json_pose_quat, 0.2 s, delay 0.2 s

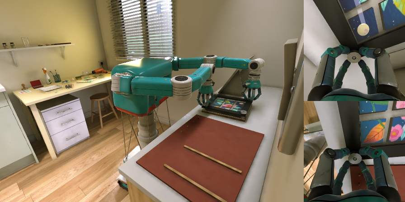R 417 70 59, 0 1 -100, 53 -85 -1, 31, tips 0 -23 124, 23 0 123, 0 22 124, -22 0 123. L 654 258 57, 0 0 -100, -97 -24 0, 31, tips 0 23 123, 23 0 124, 0 -22 123, -22 0 123. Base. Camera 626 -843 472, -51 77 -38, 85 52 -8
{"right": {"position": [0.417, 0.070, 0.059], "rotation": [0.004, -0.961, -0.276, 0.001], "gripper": 0.031, "thumb": [0.000, -0.023, 0.124], "index": [0.023, 0.000, 0.123], "middle": [0.000, 0.022, 0.124], "ring": [-0.022, 0.000, 0.123]}, "left": {"position": [0.654, 0.258, 0.057], "rotation": [0.002, -0.786, 0.618, 0.001], "gripper": 0.031, "thumb": [0.000, 0.023, 0.123], "index": [0.023, 0.000, 0.124], "middle": [0.000, -0.022, 0.123], "ring": [-0.022, 0.000, 0.123]}, "base": [0.000, 0.000, 0.000]}

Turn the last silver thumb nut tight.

{"right": {"position": [0.417, 0.070, 0.060], "rotation": [0.006, -0.735, -0.678, 0.000], "gripper": 0.038, "thumb": [0.000, -0.025, 0.123], "index": [0.025, 0.000, 0.123], "middle": [0.000, 0.026, 0.124], "ring": [-0.025, 0.000, 0.123]}, "left": {"position": [0.654, 0.257, 0.059], "rotation": [0.001, -0.980, 0.199, 0.000], "gripper": 0.037, "thumb": [0.000, 0.025, 0.123], "index": [0.027, 0.000, 0.123], "middle": [0.000, -0.025, 0.123], "ring": [-0.025, 0.000, 0.123]}}
